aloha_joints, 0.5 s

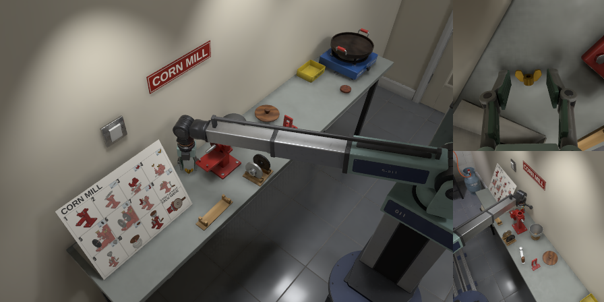R joints 70 83 224 224 0 -83 73, 359 -846 29, 0 0 -100, -61 79 0, 47. Torso joints 701. Base. Camera 1062 -35 1275, -51 -44 -74, -65 76 0
[1.220, 1.444, 0.224, 0.224, 0.000, -1.441, 1.268, 0.49, 0.701, 0.000, 0.000, 0.000]

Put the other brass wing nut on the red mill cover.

[1.217, 1.430, 0.224, 0.224, 0.000, -1.427, 1.271, 0.49, 0.701, 0.000, 0.000, 0.000]
